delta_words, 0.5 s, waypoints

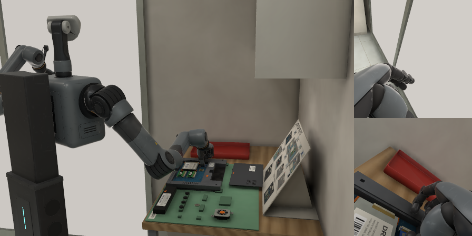R 119 636 1733, 7 98 19, 36 -20 91, 16, tips 17 24 108, 26 69 109, 6 44 75, -13 40 66. L -630 254 1917, 64 63 45, 76 -43 -49, 96, tips 17 13 122, 29 -106 123, 6 -107 125, -18 -107 121. Base. Camera 666, -1 23 97, 100 3 0

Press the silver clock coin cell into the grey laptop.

R up 3 near 1 tipaway 0 open 1t500500500i500500500m500500500r500500500 L right 0 B500500500
